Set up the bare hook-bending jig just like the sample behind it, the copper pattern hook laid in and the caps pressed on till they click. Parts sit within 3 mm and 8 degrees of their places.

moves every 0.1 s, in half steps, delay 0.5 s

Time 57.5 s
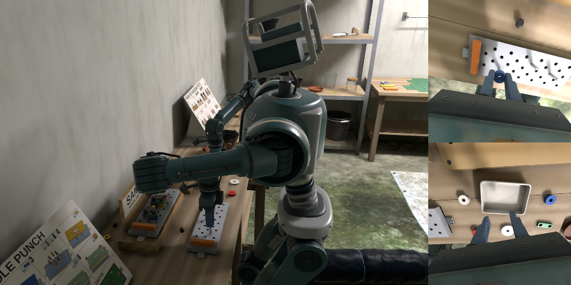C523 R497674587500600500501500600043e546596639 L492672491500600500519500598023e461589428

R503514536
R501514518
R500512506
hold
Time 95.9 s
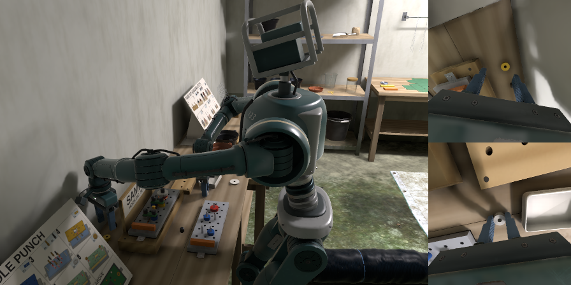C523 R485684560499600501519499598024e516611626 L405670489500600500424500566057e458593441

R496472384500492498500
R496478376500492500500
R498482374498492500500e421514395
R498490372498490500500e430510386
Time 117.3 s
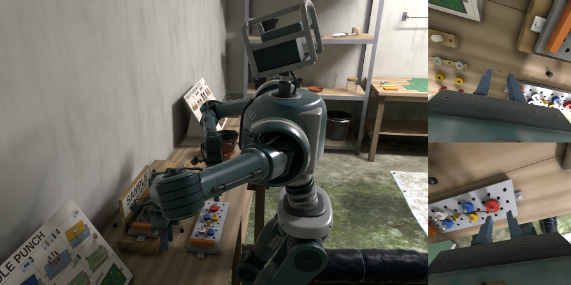C523 R501671534507600497521501598031e498608611 L459668461500600500518500598034e480583396

R538520607500488490500
R531520585502490492500
R520520559502492494500
R511518536
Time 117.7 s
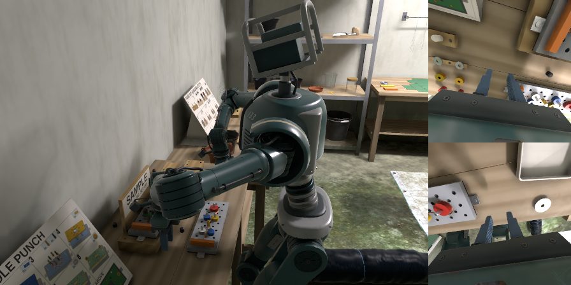C523 R511674565516599498508501600031e525602632 L459668461500600500518500598034e480583396

R505516518
R502512506
R500506500
hold
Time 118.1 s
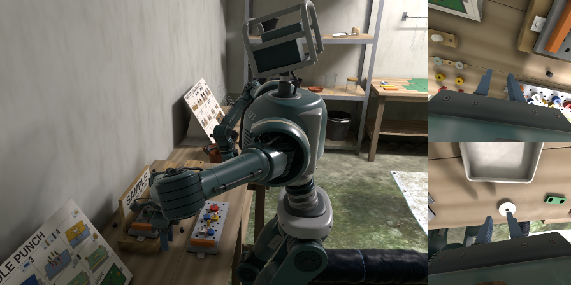C523 R516679581521598499502500600031e545598639 L459668461500600500518500598034e480583396

hold
hold
hold
R500500500500498500525
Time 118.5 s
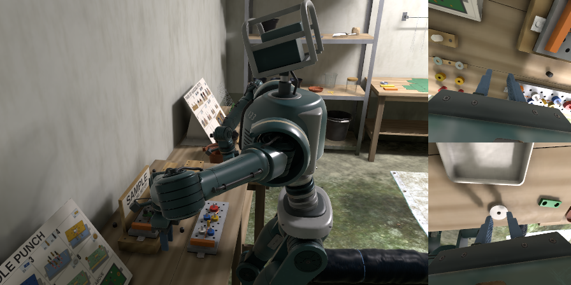C523 R516681583521598500501500600031e546598639 L459668461500600500518500598034e480583396

hold
hold
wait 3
R498508500
R498520500
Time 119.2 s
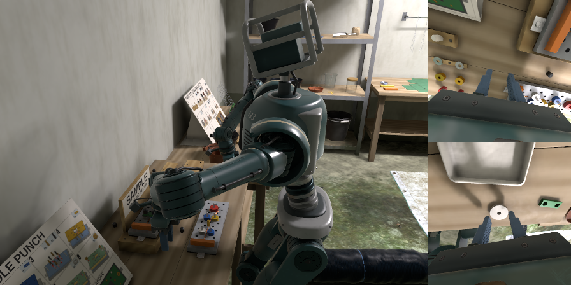C523 R516681583521598500501500600047e546598639 L459668461500600500518500598034e480583396

R498526500
R500522500
R500512500e492498500
hold
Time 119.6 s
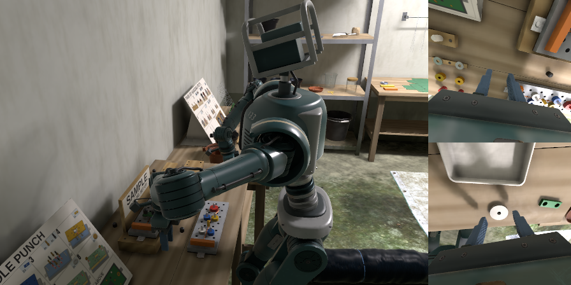C523 R516681583521598500501500600056e546599639 L459668461500600500518500598034e480583396

hold
hold
R500500500500500500460
R500500500500500500460
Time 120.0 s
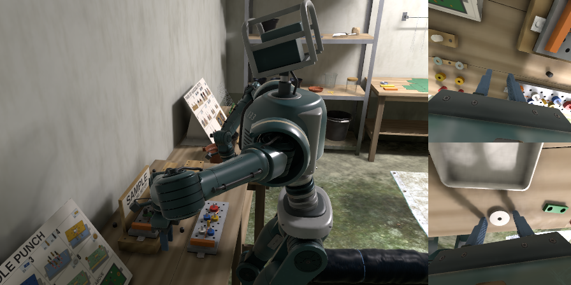C523 R516686582521598500501500600056e544600638 L459668461500600500518500598034e480583396

R500500500500500500460
R500500500500500500460
R500500500500500500490
R500502500500500500490
R500498500500500500490
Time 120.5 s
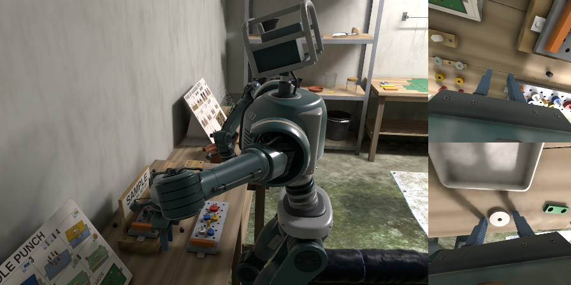C523 R516686582521598500501500600048e543599638 L459668461500600500518500598034e480583396

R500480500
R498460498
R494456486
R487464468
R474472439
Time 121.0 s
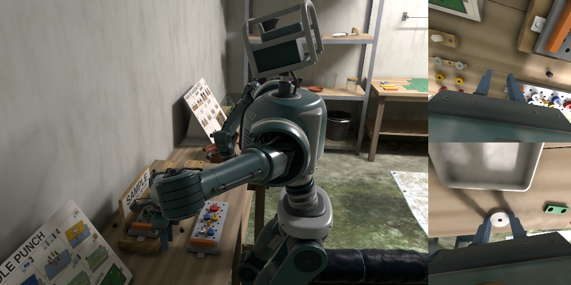C523 R516686582521598500501500600038e543599638 L459668461500600500518500598034e480583396

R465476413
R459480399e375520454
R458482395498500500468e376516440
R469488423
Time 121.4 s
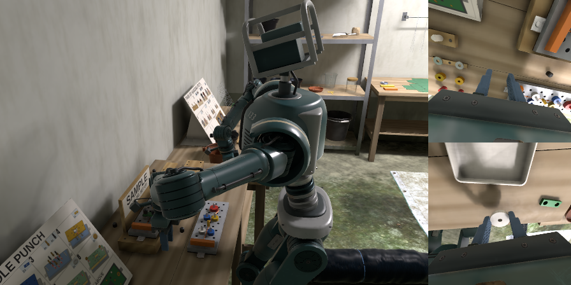C523 R514677578520598500501500600039e542598638 L459668461500600500518500598034e480583396

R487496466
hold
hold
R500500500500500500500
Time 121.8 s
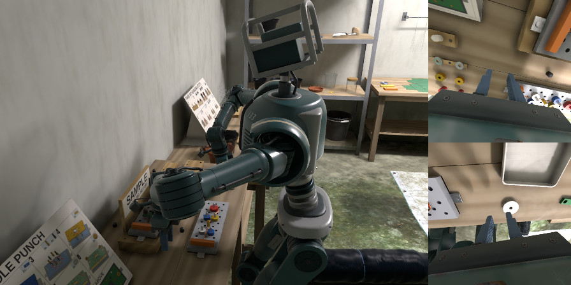C523 R507673559521598500501500600022e518602629 L459668461500600500518500598034e480582396

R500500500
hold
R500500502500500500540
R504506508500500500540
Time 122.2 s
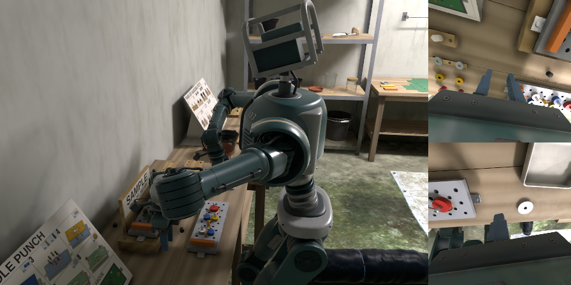C523 R505672555521598500501500600000e513603626 L459668461500600500518500598034e480582396

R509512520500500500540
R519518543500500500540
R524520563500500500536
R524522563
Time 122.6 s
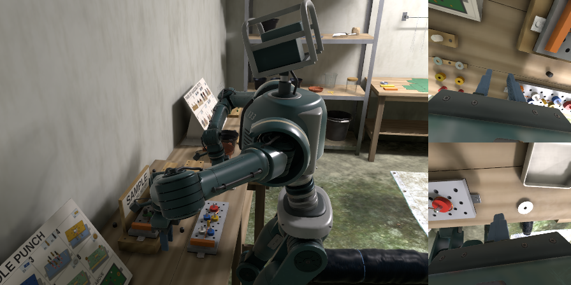C523 R505672555521598500501500600002e513603626 L459668461500600500518500598034e480582396

R522522555
R515522539
R509520524
R506514510
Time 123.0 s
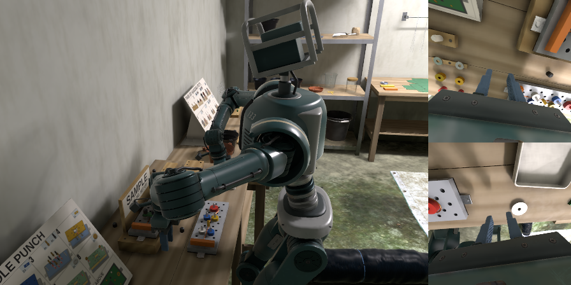C523 R509676565521598500501500600043e523602631 L459668461500600500518500598034e480582396

hold
hold
hold
hold
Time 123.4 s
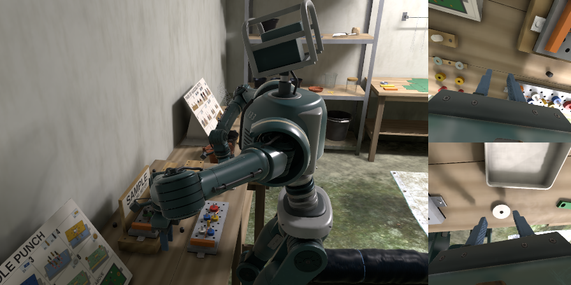C523 R512680572521598500501500600056e532602635 L459668461500600500518500598034e480582396

R498512500
R498524500
R500524502
R500516500
R498508500
hold
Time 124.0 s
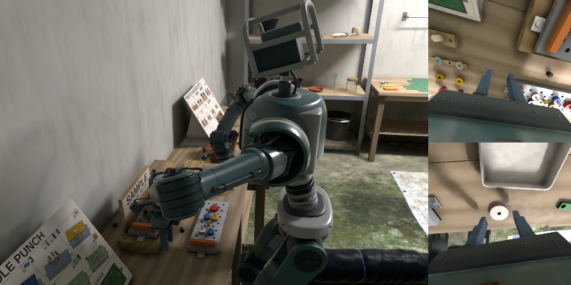C523 R512681572521598500501500600056e532602635 L459668461500600500518500598034e480582396

hold
hold
R502500500500502500460
R502500500500502500460
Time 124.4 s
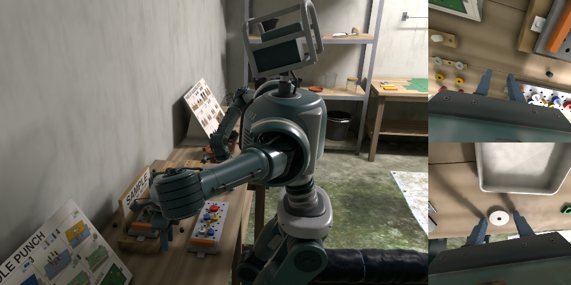C523 R512686572521598500501500600056e532604635 L459668461500600500518500598034e480582396

R500500500500500500460
R500500500500500500460
R500500500500500500490
R500500500500500500490
R500488500500500500490
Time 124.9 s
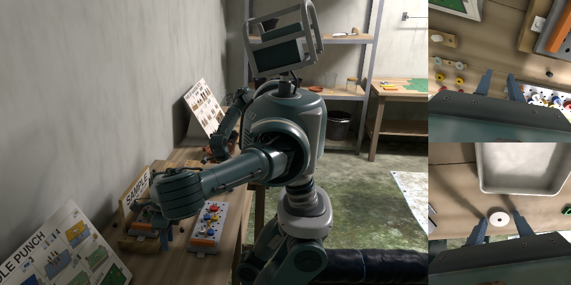C523 R512686572521598500502500600048e532604635 L459668461500600500518500598034e480582396

R500468500
R496456492
R491458478e476484495
R480464453
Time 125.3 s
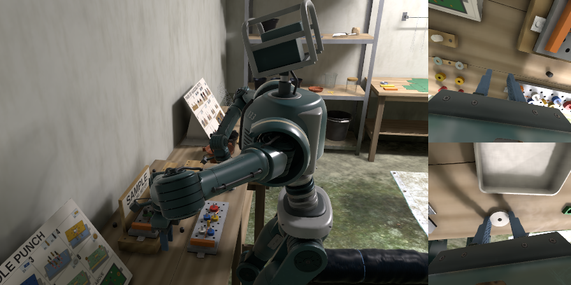C523 R512686572521598500502500600038e532604635 L459668461500600500518500598034e480582396

R469470423
R459474403
R456478394
R456484390
